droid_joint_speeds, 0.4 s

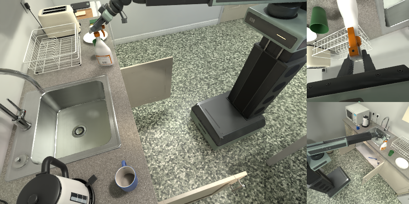R joints 22 287 0 -36 0, 989 -384 1013, 75 -31 -59, 38 92 0, 24. Torso joints 833. Camera 1006 592 1473, -21 -58 -79, -92 38 -4

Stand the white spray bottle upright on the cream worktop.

[0.00, 0.006, 0.00, 0.00, 0.00, 1.00, -0.019]
